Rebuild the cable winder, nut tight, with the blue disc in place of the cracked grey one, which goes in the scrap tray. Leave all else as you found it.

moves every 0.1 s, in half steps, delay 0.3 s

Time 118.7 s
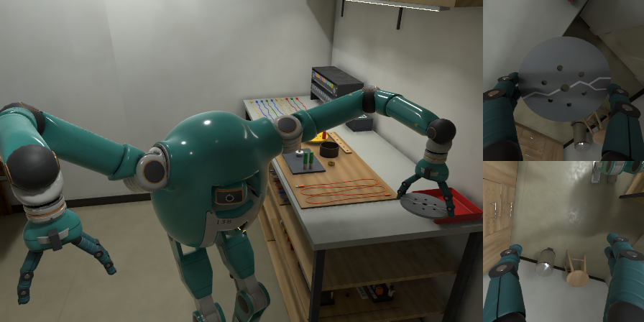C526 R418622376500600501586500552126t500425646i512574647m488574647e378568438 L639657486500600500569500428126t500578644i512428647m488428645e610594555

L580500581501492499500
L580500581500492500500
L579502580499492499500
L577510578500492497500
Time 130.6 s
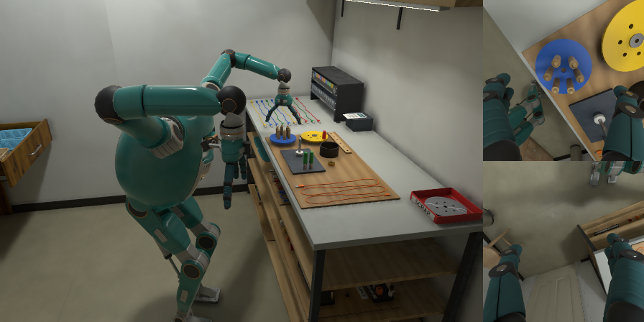C526 R493622455499600500521500598126t500425646i512574647m488574647e420568469 L551666691500600500593500462126t500586639i512415640m488416640e484589720

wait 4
L500512500
L500532500501500501500
L500566500
L500590500
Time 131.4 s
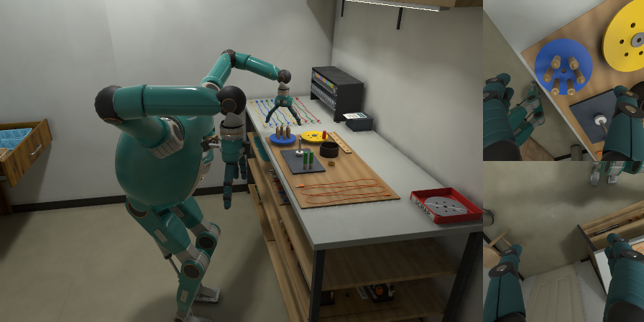C526 R493622455499600500521500598126t500425646i512574647m488574647e420568469 L551666691500600500592500462126t500586639i512415640m488416640e484589720

L500582500
L500560500
L500536500
L500516500
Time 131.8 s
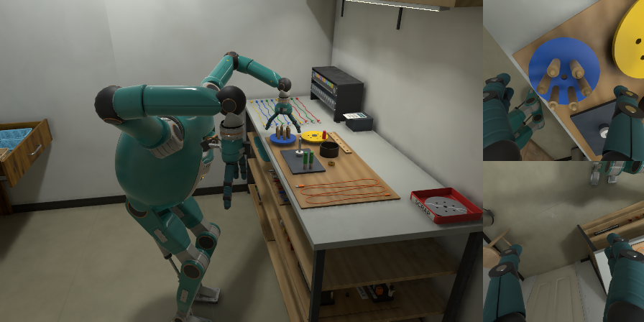C526 R493622455499600500521500598126t500425646i512574647m488574647e420568469 L551679690499600500592501462126t500586639i512415640m488416640e488593720

L501504501
hold
L500500500
hold
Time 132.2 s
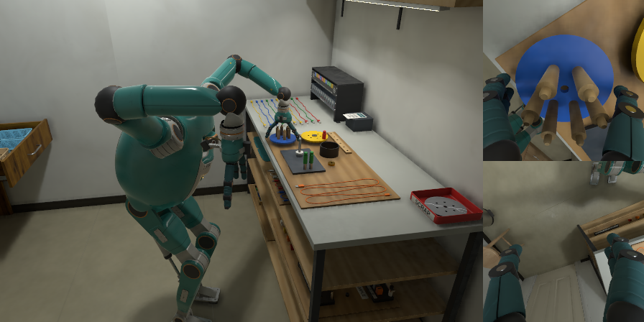C526 R493622455499600500521500598126t500425646i512574647m488574647e420568469 L551688690500600500592500462126t500586639i512415640m488416640e490596719

Lt500494504i500505503m500504503
Lt500486506i500513506m500512506
Lt500486506i500513506m500512506
Lt500493502i500511504m500512504
Lt500501500i500499500m500501500
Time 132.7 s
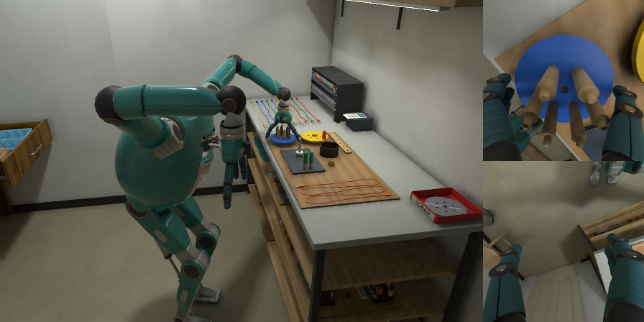C526 R493622455499600500521500598126t500425646i512574647m488574647e420568469 L551688691500600500592500462126t500585640i512416641m488416641e490596719

Lt500493503i500504502m500504502
Lt500484506i500509503m500508503
Lt500483506i500511504m500511504
L500500500t500481506i500515505m500515505
L500492500t500480507i500516506m500516506
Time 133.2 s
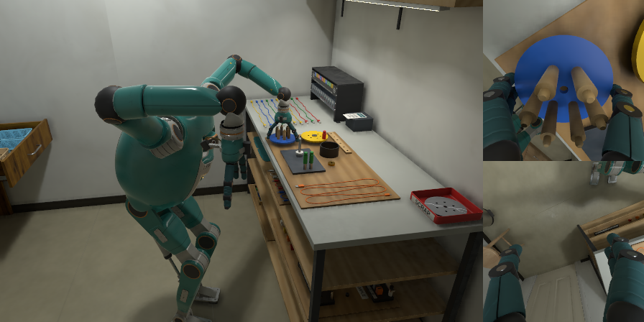C526 R493622455499600500521500598126t500425646i512574647m488574647e420568469 L551688690500600500592500462126t500579643i512423644m488423644e490596719

L500478500
L500450500t500480506
L500426497
L501414492
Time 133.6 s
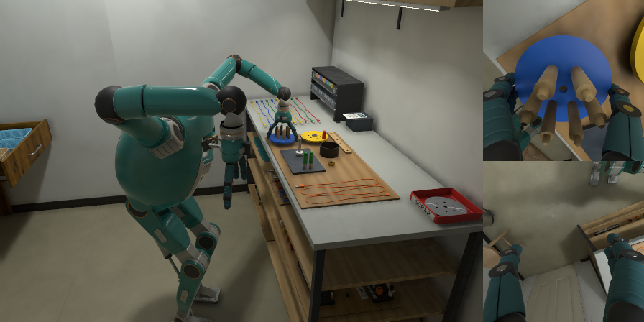C526 R493622455499600500521500598126t500425646i512574647m488574647e420568469 L551687691500600500592500462126t500576644i512424645m488424645e490596719

L505414482
L511422467
L516434451
L518452436
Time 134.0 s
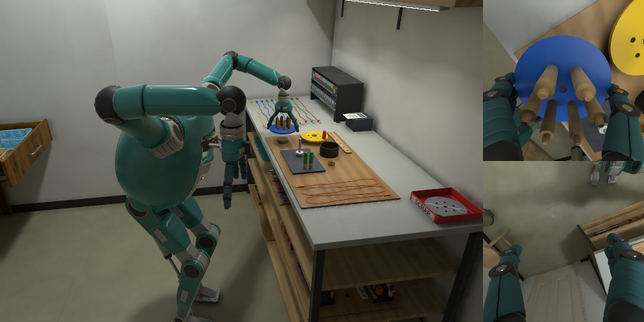C526 R493622455499600500521500598126t500425646i512574647m488574647e420568469 L551671689500600500592500462126t500576645i512424645m488424645e486591720

L523468426
L526484421e561526481
L526494418
L525496417
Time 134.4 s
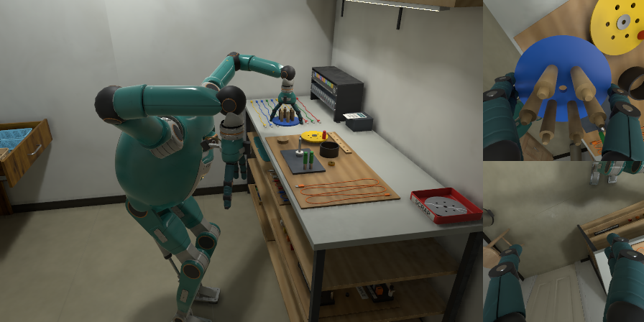C526 R493622455499600500521500598126t500425646i512574647m488574647e420568469 L554658678500600500592500462126t500576645i512424645m488424645e490593719

L525500417
L526500418
L525502419
L521508428
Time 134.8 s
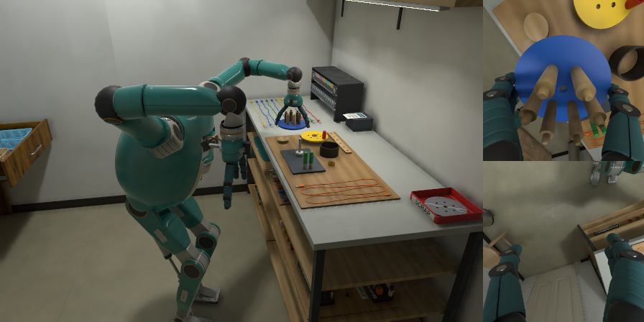C526 R493622455499600500521500598126t500425646i512574647m488574647e420568469 L560657660500600501592500462126t500576645i512424645m488424645e504599713

L519516440499502499500
L511518464
L504516486
hold
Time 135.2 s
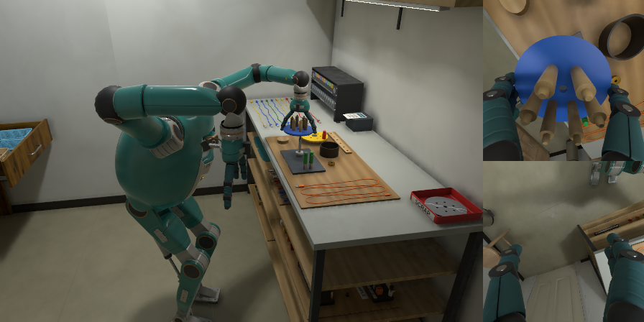C526 R493622455499600500521500598126t500425646i512574647m488574647e420568469 L565658644500600501592500462126t500576645i512424645m488424645e518605704

hold
hold
L500500500
hold
